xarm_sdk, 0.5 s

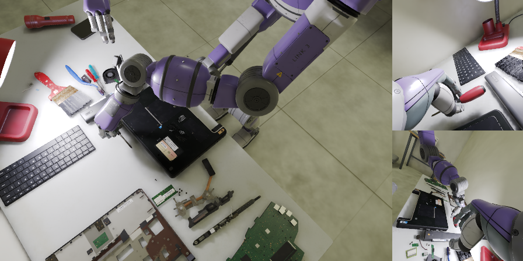R 414 -256 186, 12 23 -97, 45 85 26, 36, tips 15 21 124, 24 73 126, 6 72 125, -10 40 66. L 550 -65 50, -1 -2 -100, -99 -11 1, 9, tips 15 -32 125, 24 -56 125, 6 -57 125, -11 -40 57. Base. Camera 655 340 788, -35 -30 -89, -76 65 8
right.set_servo_cartesian([413.5, -255.9, 185.9, 165.1, 0.0, 152.2])
right.set_gripper_position(319)
right.move_thumb(14.9, 21.2, 124.2)
right.move_index(24.0, 72.5, 125.7)
right.move_middle(6.1, 72.0, 125.4)
right.move_ring(-9.9, 40.3, 66.4)
left.set_servo_cartesian([550.3, -64.7, 49.5, 179.5, -1.0, -83.8])
left.set_gripper_position(83)
left.move_thumb(14.5, -32.3, 124.7)
left.move_index(24.1, -56.4, 125.3)
left.move_middle(6.5, -56.9, 125.0)
left.move_ring(-10.7, -40.3, 57.4)
base.move(0.0, 0.0, 0.0)

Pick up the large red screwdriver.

right.set_servo_cartesian([413.5, -255.6, 186.0, 165.2, 0.0, 152.2])
right.set_gripper_position(321)
right.move_thumb(14.6, 21.5, 124.5)
right.move_index(24.1, 72.7, 125.8)
right.move_middle(6.2, 72.2, 125.7)
right.move_ring(-9.9, 40.3, 66.5)
left.set_servo_cartesian([540.5, -53.8, 77.8, 178.4, -15.1, -97.5])
left.set_gripper_position(2)
left.move_thumb(15.6, -43.7, 121.6)
left.move_index(22.9, -51.2, 123.5)
left.move_middle(5.7, -50.6, 122.8)
left.move_ring(-10.7, -40.2, 57.5)
base.move(0.0, 0.2, 0.0)
